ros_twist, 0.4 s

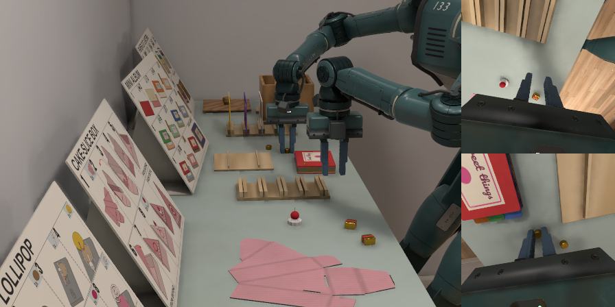R 439 -193 12, 0 1 -100, 100 0 0, 14. L 384 235 91, -1 1 -100, -100 -1 1, 25. Base. Camera 644 1780 597, -3 -96 -29, -100 3 -2

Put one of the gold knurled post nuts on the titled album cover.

right_twist: {linear: {x: 0.000, y: 0.011, z: 0.116}, angular: {x: 0.00, y: 0.00, z: 0.67}}
right_gripper: {position: 0.009}
left_twist: {linear: {x: 0.000, y: 0.000, z: 0.000}, angular: {x: 0.00, y: 0.00, z: 0.00}}
left_gripper: {position: 0.025}
cmd_vel: {linear: {x: 0.000, y: 0.000}, angular: {z: 0.000}}
